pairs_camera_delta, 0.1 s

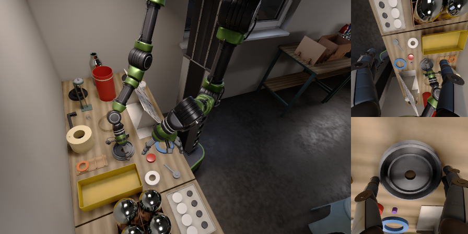R -321 195 1147, -11 66 74, -55 -66 51, 126, tips 0 -75 146, 12 76 146, -12 77 145. L -51 133 752, -11 66 74, -98 6 -19, 126, tips 0 75 145, 12 -74 147, -12 -74 147. Base. Camera 1041, 11 -66 -74

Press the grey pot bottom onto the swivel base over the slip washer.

R: position x=+0 y=+0 z=+0 grip=-4 thumb thumb_x=+0 thumb_y=+6 thumb_z=+0 index index_x=+0 index_y=-7 index_z=+1 middle middle_x=+0 middle_y=-7 middle_z=+1 | L: position x=+0 y=+0 z=+0 | base forward=+0 left=+0 turn_left=+0.0
